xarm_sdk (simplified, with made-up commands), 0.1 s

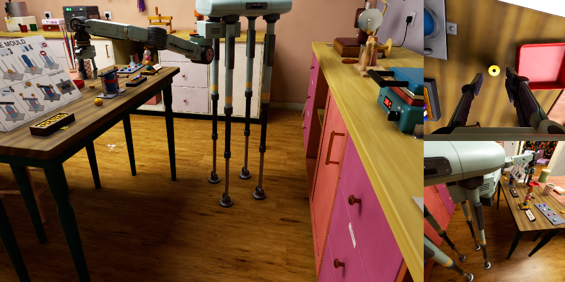R 840 102 932, 0 0 -100, 95 -32 0, 46. Base. Camera 648 1724 1285, -24 -87 -43, -96 27 -1
arm.set_servo_cartesian([839.7, 101.6, 932.3, -179.8, 0.3, 71.5])
arm.set_gripper_position(323)
base.move(0.0, 0.0, 0.0)

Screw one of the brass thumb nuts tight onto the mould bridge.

arm.set_servo_cartesian([840.1, 102.3, 929.1, -179.9, 0.3, 71.5])
base.move(-0.1, 0.1, 0.0)
